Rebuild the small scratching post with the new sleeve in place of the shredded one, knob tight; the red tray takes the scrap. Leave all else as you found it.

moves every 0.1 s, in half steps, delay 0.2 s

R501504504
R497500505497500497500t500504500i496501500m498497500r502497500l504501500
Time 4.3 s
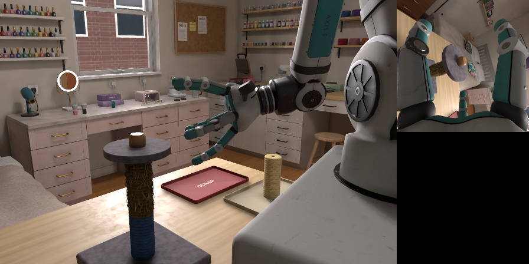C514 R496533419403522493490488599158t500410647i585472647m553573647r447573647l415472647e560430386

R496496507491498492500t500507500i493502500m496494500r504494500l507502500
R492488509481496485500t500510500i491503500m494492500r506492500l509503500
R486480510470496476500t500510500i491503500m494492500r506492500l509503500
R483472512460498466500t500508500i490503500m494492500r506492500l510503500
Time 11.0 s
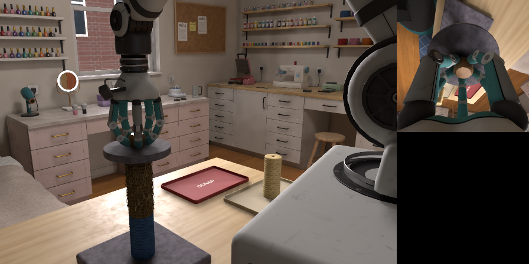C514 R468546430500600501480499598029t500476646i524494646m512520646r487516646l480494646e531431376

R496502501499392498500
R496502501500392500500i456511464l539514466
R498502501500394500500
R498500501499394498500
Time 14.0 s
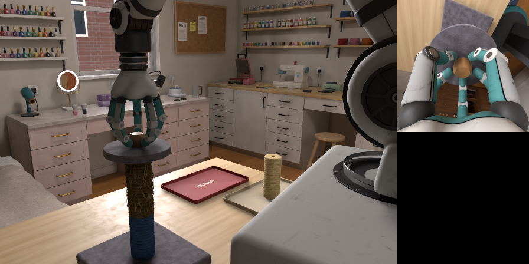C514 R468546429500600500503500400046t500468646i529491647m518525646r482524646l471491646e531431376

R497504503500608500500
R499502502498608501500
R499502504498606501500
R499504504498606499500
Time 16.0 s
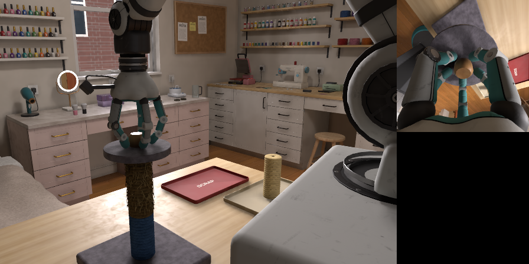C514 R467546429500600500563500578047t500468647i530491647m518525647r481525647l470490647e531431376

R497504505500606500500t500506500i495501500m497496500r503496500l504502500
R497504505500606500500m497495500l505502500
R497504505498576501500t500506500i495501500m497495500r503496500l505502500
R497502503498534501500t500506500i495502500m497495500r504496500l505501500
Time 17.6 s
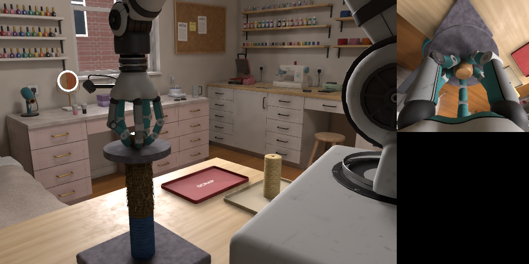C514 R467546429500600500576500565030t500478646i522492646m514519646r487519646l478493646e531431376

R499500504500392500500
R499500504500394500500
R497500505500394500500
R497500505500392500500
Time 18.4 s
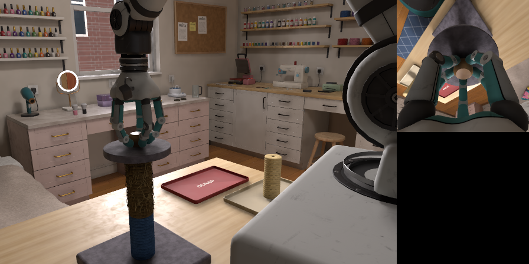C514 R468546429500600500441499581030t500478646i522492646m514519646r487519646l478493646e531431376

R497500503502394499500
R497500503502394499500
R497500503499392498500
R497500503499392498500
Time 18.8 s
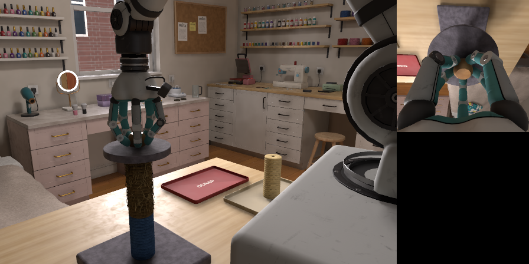C514 R468546429499600500401499514030t500478646i522493646m514519646r487519646l478493646e531431376

R497500503500392500500
R499500502500392500500
R499500502500392500500
R499500502500394500500
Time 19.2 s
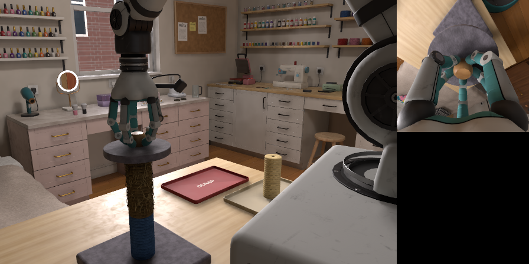C514 R468546430500600500427500432030t500478646i522493646m514520646r486519646l478493646e531431376

R498500501500394500500
R498500501500392500500
R499500502500412500500i461515466m476462463l539516467
R499500502500454500500
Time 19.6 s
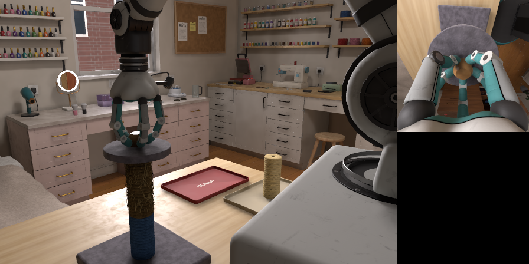C514 R467546430500600500497500400030t500478646i522493646m514519646r486519646l478493646e531431376

hold
hold
Rt500526483i467513475m479467472r520469474l533512475
R501498502t500511495i486506493m491486492r509487493l514505493
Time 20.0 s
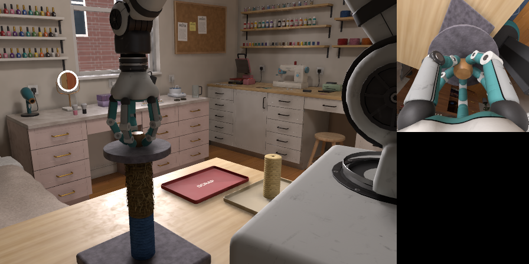C514 R467546430500600500537500407030t500478646i522493646m514519646r487519646l478494646e531431376

R501498502500502500500t500499500i499500500m500500501r501500500l501500500
Ri501500500m500501500r500501500l500501500
R499500502500504500500t500500499m500500499l500500499
Rt500501499i500501499m500500499r500500499l500501499
Rt500499499i501500499m501502499r499501499l499500499
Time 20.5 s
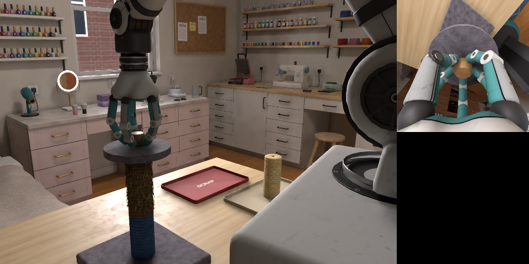C514 R467546429499600500536500407033t500476647i523492647m515520647r486520647l476493647e531431376

R499504502499510498500t500496499i504499499m503504499r497504499l496499499
R499504504498546499500t500495500i505499500m503504500r496504500l495498500
R499504504498584501500m502502500r498503500l497498500
R497504505500602500500i502500501r499501501l499499501
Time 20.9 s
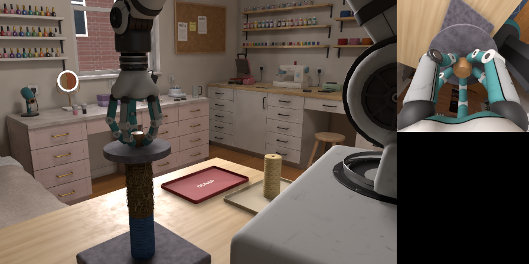C514 R467545429499600500534500406036t500474646i525491646m515522646r485521646l474493646e531431376

R497504503500606500500
R497502505500606500500
R499502504498606501500
R499504504498608501500
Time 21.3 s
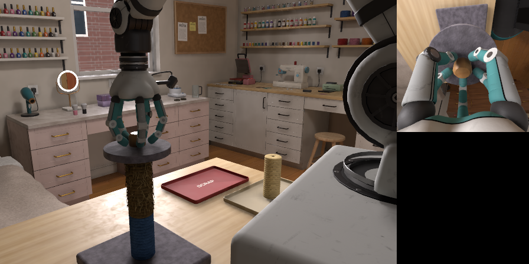C514 R467545429499600500465500406045t500470646i529490647m518524646r482525646l471491647e531431376

R499504504500608500500
R497504505499606498500
R497502503498606499500
R497504505498606501500
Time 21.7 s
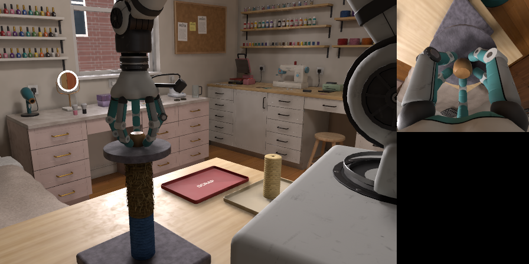C514 R468545429499600501409500459045t500470646i529490647m518524646r482525647l471491647e531431376

R499504504500606500500
R499504504500608500500
R497502505500608500500
R497502505498606501500
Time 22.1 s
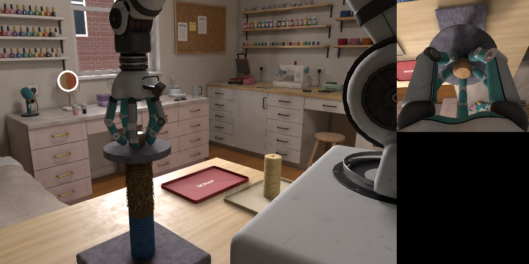C514 R468546429500600500407500536045t500470646i529490647m518524646r482525647l471491647e531431376

R499504504498606501500
R499504504500606500500
R499504502500606500500
R497504503500606500500
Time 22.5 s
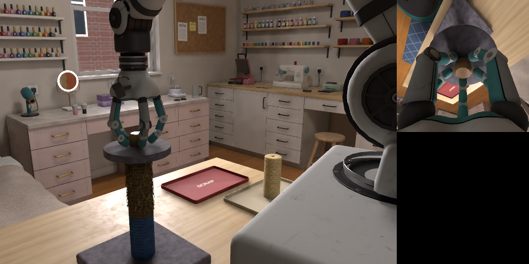C514 R467545429500600500451500587045t500470646i529490647m518524646r482525647l471491647e531431376

R497504505498606501500
R497502505498608501500
R499502504500608500500
R499504504500606500500
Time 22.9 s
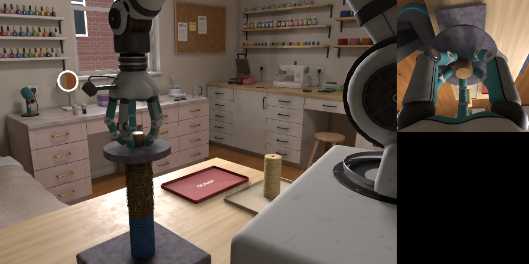C514 R467546429500600500537500593045t500470646i529490647m518524646r482525647l471491647e531431376

R499504504500606500500
R497504505498606501500t500501500i499500500r500499500l501500500
R497504505498606501500t500504500i495502500m498497500r502496500l505501500
R499504504500606500500t500505500r503496500
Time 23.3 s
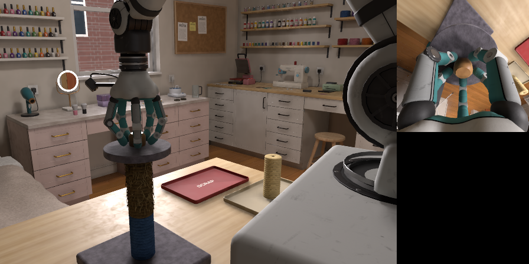C514 R468546429500600500592500539045t500470646i529490647m518524646r482525647l471491647e531431376

R499502502499576498500t500505500i495502500m498497500r503496500l505502500
R497502503500532500500t500505500i495502500m497497500r503496500l505502500
R497504505500506500500t500499500i499500500m497497501r503496500l505502500
Rm499499500r500500499l501500499
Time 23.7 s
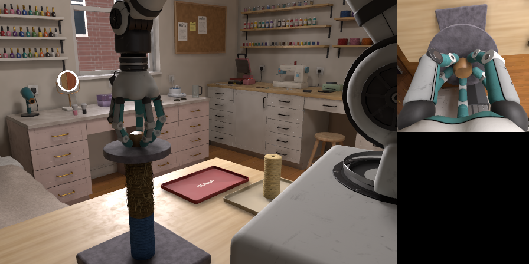C514 R468546429500600500596500474038t500473647i525492647m516522646r484522647l475491647e531431376

Rt500511495i485505492m493490494r509488493l514504493
R499504504500468500500t500524488i468510480m483476481r518475481l530510480
R499504504500426500500t500525486i466511477m481474479r520472478l533511477
R499502504500400500500t500524486i466510477m481474479r520472477l533512476
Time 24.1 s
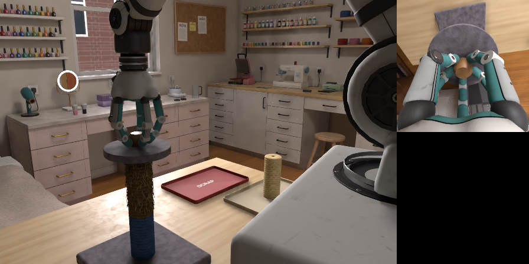C514 R467546429500600500595500469032t500476646i524493647m514520646r486519646l478492647e531431376

R499502504499394498500t500526483i463510473m480471475r523470473l536513472
R499502504499392498500t500531479i458511465m477467468r526466466l540515465
R499502504500392500500t500531478i457512464m476466467r526466465l541515464
R499502504500392500500t500531479
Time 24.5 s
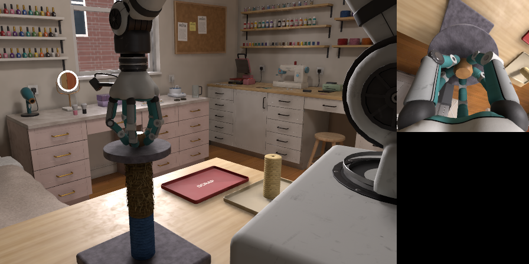C514 R467546429500600500592500540030t500477646i523494646m513519645r486519646l479492646e531431376

R497500505500394500500i457511465l540515465
R497500505500394500500
R497500505500392500500
R497502505500392500500
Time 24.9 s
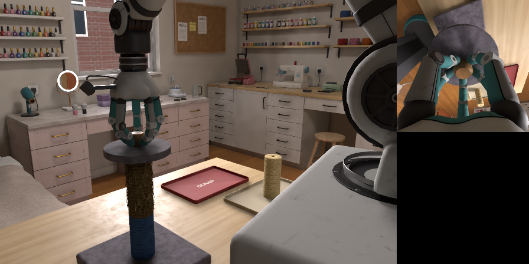C514 R468546429500600500536500593030t500477645i523494646m513519645r487519646l479493646e531431376

R497502503500392500500
R497500503502392499500
R497502503502392499500
R497502503500394500500
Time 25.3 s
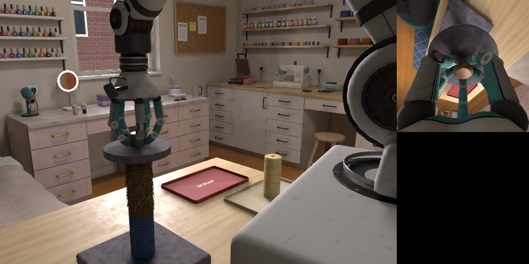C514 R468546429500600500467500595030t500477645i523494646m513519645r487519646l479493646e531431376

R497500503499394498500
R497500503500392500500
R499502502500392500500i457510465r525464465l540516465
R499502502500392500500
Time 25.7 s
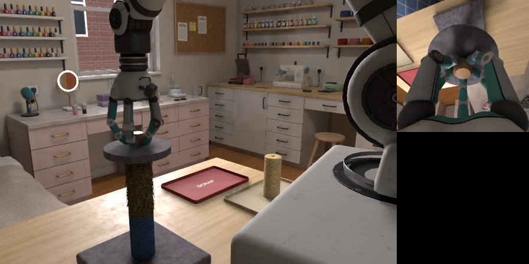C514 R468546429500600500406500534030t500477645i523494646m513519645r487519646l479493646e531431376

R499500502500392500500
R499500502500394500500
R499502502500394500500
R499500502500392500500
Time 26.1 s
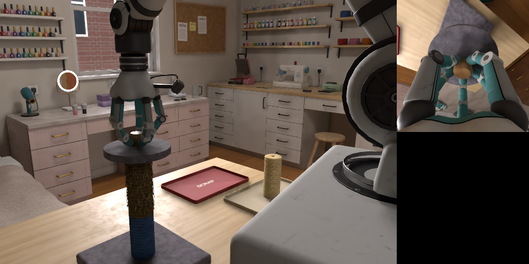C514 R467546430500600500410500457030t500477645i523494646m513519645r487519646l479493646e531431376

R499500502500392500500
R499502502500392500500m477466468l540517464
R499500502500392500500
R499500502500394500500
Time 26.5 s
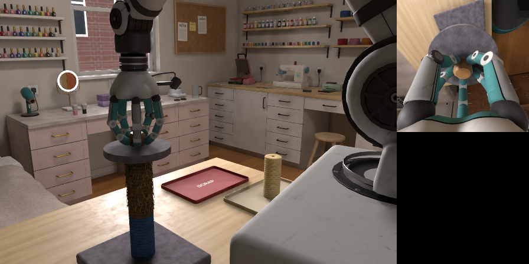C514 R467546430500600500468500405030t500477645i523494646m513519645r487519646l479493646e531431376

R499502502500414500500
R499502502500454500500
hold
hold
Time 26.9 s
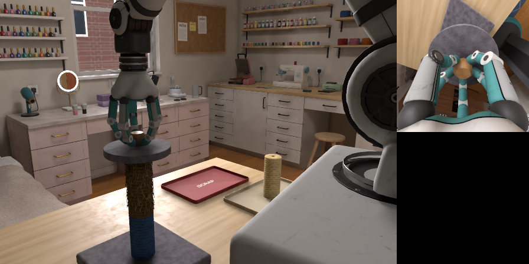C514 R467546429500600500534500406030t500477645i523494646m514519645r487519646l479493646e531431376

R499500502t500525484i464509474m480472476r522470474l534514474
Rt500510495i484503492m491488493r509487492l515506492
Rt500499500i499500500m500500501r500499500l501500500
R499500504500502500500i501500500m500501500r499500500l499500500
R499500504r500501500
R499502504498502501500t500500499m500500499l500501499
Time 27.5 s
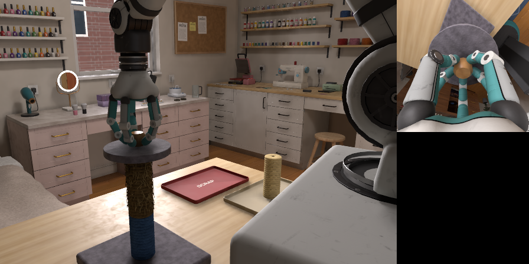C514 R467545429500600500536500407031t500476646i523493647m514519646r486519646l478493646e531431376

R499502504498504501500t500499499i501500499m501501499r499501499l499500499
R499502504499510498500t500495499i505498499m503504499r497504499l494499499
R499502504499544498500t500494500i506497499m504505500r496505499l494498499
R497504503500584500500i504498500m503503501r497503500l495498500
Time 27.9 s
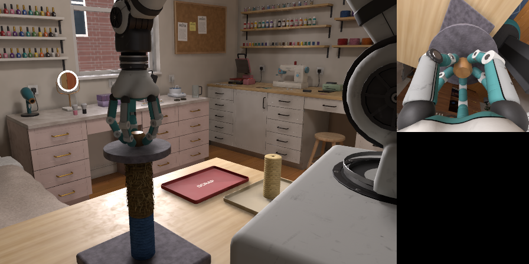C514 R467545429499600500534500406036t500474646i525493647m515521646r485521647l476492647e531431376

R497504505500604500500t500499501i501499501l498499501
R499504504500606500500r500500501
R499504504498606501500
R497504503498606501500
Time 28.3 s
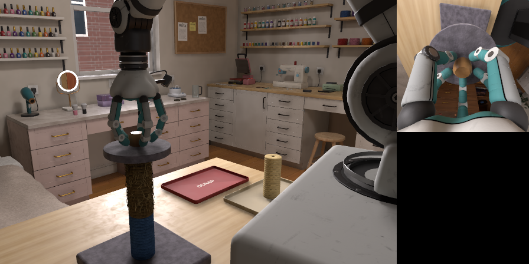C514 R467545429500600500484500401047t500468646i530491646m519525646r482525646l470490646e531431376

R497504505500606500500
R497504505500606500500
R499502504498608501500
R499502504498608501500
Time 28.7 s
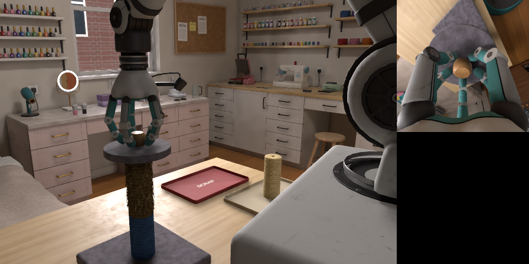C514 R467545429499600501419500442046t500469646i530491647m519525646r482525647l470490647e531431376

R497504505499606498500
R497504503499606498500
R497504503500606500500
R499502504498606501500
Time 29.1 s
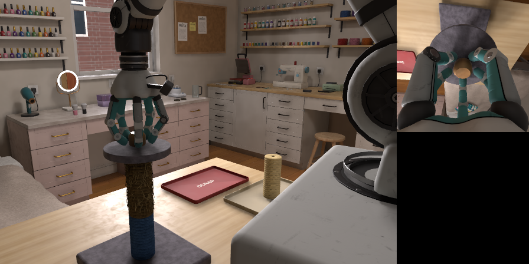C514 R468545429500600501401500517046t500469646i530491647m519525646r482525647l470490647e531431376

R499502504498606501500
R499504504500608500500
R499504504500608500500
R497504505500606500500
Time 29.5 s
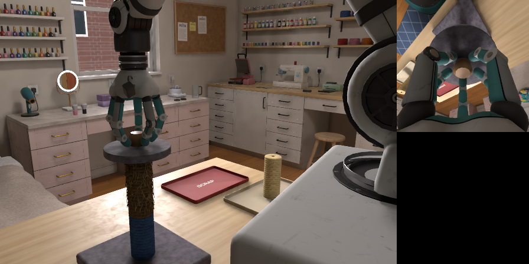C514 R467545429500600500435500576046t500469646i530491647m519525646r482525647l470490647e531431376

R497504505500606500500
R499504504498606501500
R499502504498606501500
R499502504500606500500
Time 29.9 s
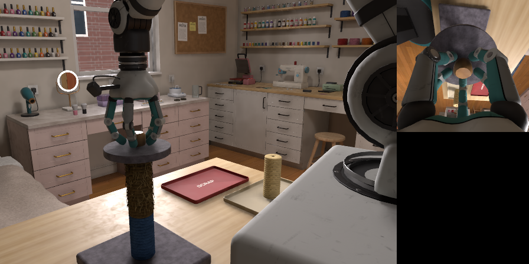C514 R467545429501600501518499598046t500469646i530491647m519525646r482525647l470490647e531431376

R497504503500606500500
R497504503500608500500
R497504505500608500500i498500500r501499500l502500500
R499504504500606500500t500504500i495501500m497497500r503496500l505502500
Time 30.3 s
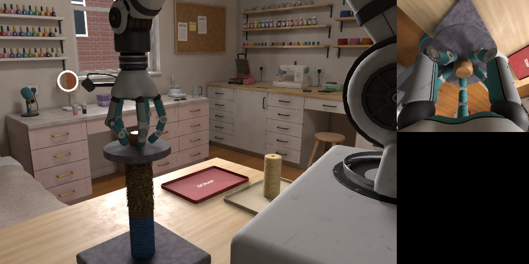C514 R467545429500600500582500557046t500469646i530491647m519525646r482525647l470490647e531431376

R499504504498604501500i495502500l505502500
R499504504498576501500t500505500i495502500m497497500r503496500l505502500
R497502505500534500500t500504500i495502500m497496500r503496500l506502500
Rt500505500i494502500r503496500l506502500
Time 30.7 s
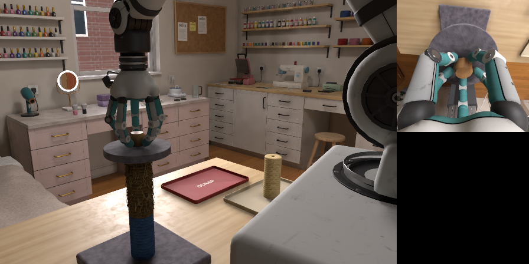C514 R468545429500600500598500481040t500472646i526491647m517523646r484522647l474492647e531431376

Rt500499500i499500499m497496500r500499500l501500499
Rt500509496i486504493m493490494r508489493l514504493
R499504504499468498500t500521488i469510480m483476482r518475481l530509480
R497504505500424500500t500532479i458514465m476466467r525465466l542513465
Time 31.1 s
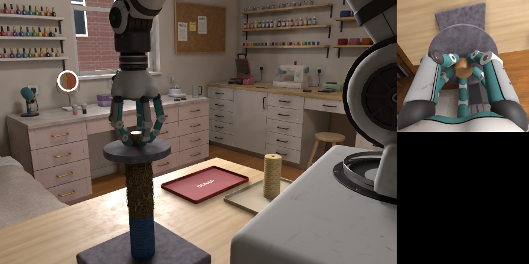C514 R467545429500600500594500467035t500474647i524492648m515521647r486520648l476493648e531431376

R499502502500400500500t500532478i458514463m475466466r526465465l543513463
R499502502500394500500i458513464l542512464
R499502502499392498500m475467467
R499500502499392498500t500530479
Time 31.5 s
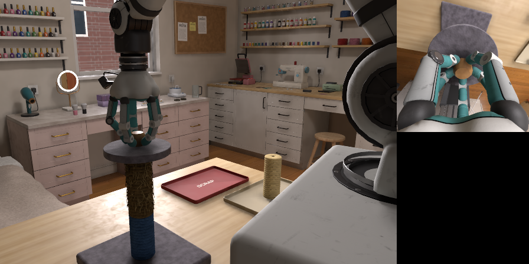C514 R467546429500600500600500502030t500477646i522493646m514519645r486518646l478494646e531431376

R499500502500392500500
R499500504500392500500
R499500504500394500500
R499500504500394500500
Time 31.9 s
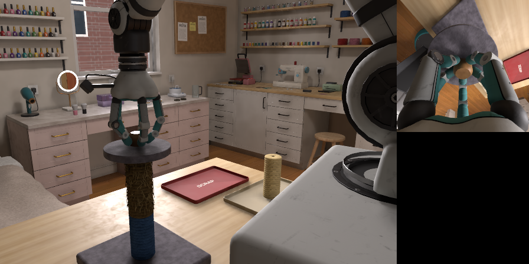C514 R467546429500600500561500579030t500477645i522493646m514519645r486519646l478494646e531431376

R499500504500392500500
R499500504499392498500
R499502504499392498500
R499502504500392500500t500530480m474468467l542510465
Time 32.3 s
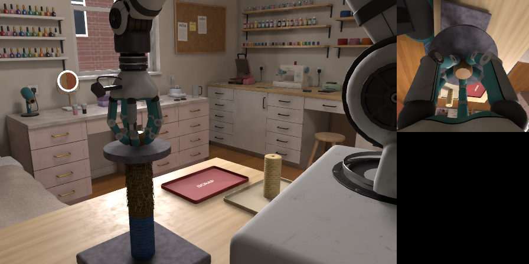C514 R467546429500600501487499599030t500477645i522493646m514519645r486519646l478494646e531431376

R499500504500392500500
R499500504500394500500
R499502504500394500500
R499500504500392500500
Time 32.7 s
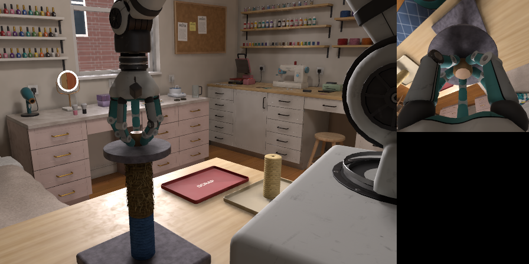C514 R467545429500600501420500560030t500477645i522493646m514519645r486519646l478494646e531431376

R499500504500392500500
R497502505500392500500
R497500503502392499500
R499500502502394499500
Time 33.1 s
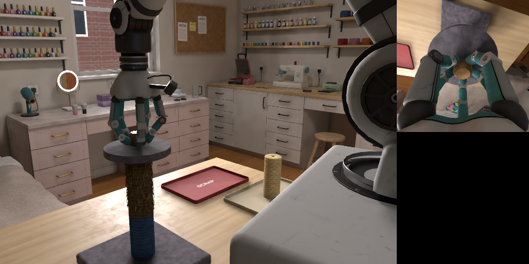C514 R467545429499600500400499495030t500477645i521494646m514519645r486519646l478494646e531431376

R499500504500394500500
R497498505500392500500
R497496505500392500500i459512465r527466465
R497496503500392500500
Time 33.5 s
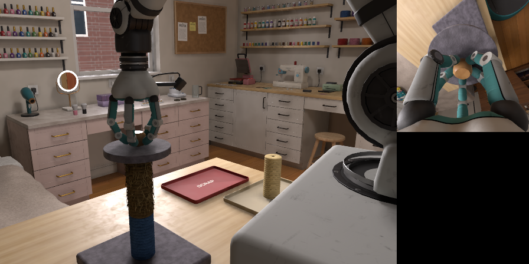C514 R468545429499600500433500425030t500477645i521494646m513519645r486518646l478493646e531431376

R499494502500392500500
R499494502500412500500
R499494502500454500500
hold
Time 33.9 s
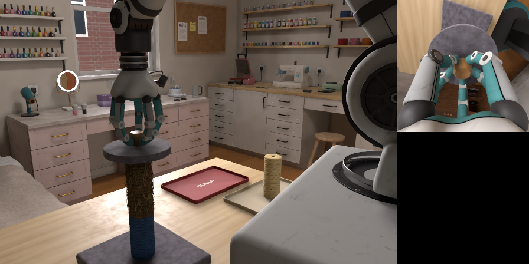C514 R468545429500600500517500401030t500477645i521493646m513519645r486518646l478493646e531431376

hold
R499498502500502500500t500525485i465511474m478473476r523471474l536509474
R499500502t500510495i485505492m490488492r510488492l516504492
R499502502t500499500i499500500m500500501r500499500l500500501
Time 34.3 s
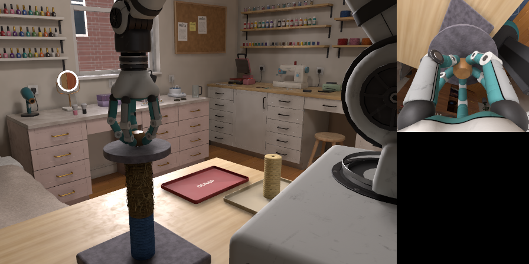C514 R468545429500600500537500407030t500477645i521493646m514519645r486518646l478493646e531431376

R497502503500504500500i501500500m500501500r500501500l500500499
Rl500500499
Rt500500499m500500499r500500499l500500499
R499504504498502499500t500499499i501500499m501501499r499501499l498500499
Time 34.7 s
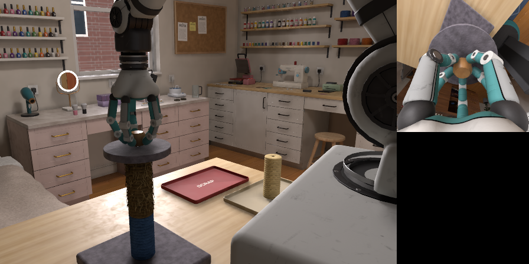C514 R467545429499600500535501406035t500474646i524492647m515520647r485520647l476493647e531431376

R499504504498510499500t500495500i505499499m502504500r496505500l494498500
R499504504500546500500t500494500i507498499m503505500
R499504504500584500500t500496501i505498500
R499502502500602500500l499499500
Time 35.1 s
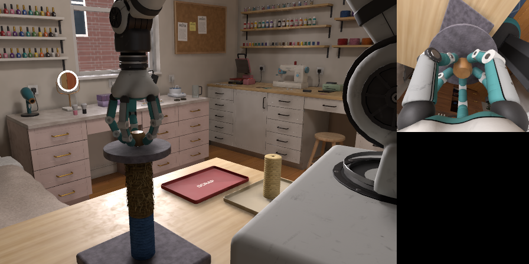C514 R467545429500600500529500404041t500471646i526492646m517523646r483523646l472492646e531431376

R497502505500606500500
R497504505498606501500t500501500
R497504505498606501500
R499502504500606500500
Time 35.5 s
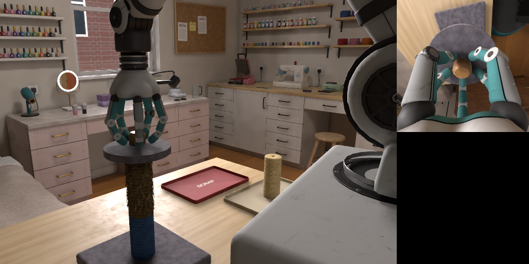C514 R467545429499600500456500410047t500468646i530490646m519526646r481525647l470491647e531431376

R499502504500608500500
R497504503498608501500
R497504505498606501500
R497502505499606498500
